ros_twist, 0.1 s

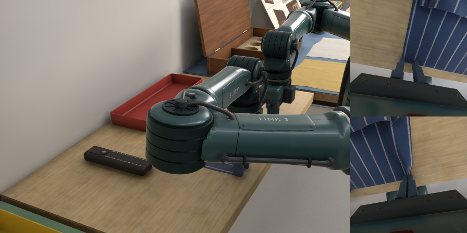R 322 -97 14, 0 1 -100, 0 -100 -1, 2. L 326 101 13, 0 0 -100, -1 -100 0, 22. Base. Camera 48 859 513, 45 -78 -43, -88 -48 -4

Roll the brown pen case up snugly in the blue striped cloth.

right_twist: {linear: {x: 0.000, y: 0.000, z: 0.000}, angular: {x: 0.00, y: 0.00, z: 0.00}}
right_gripper: {position: 0.001}
left_twist: {linear: {x: -0.002, y: -0.020, z: -0.001}, angular: {x: 0.01, y: 0.03, z: 0.00}}
left_gripper: {position: 0.015}
cmd_vel: {linear: {x: 0.000, y: 0.000}, angular: {z: 0.00}}
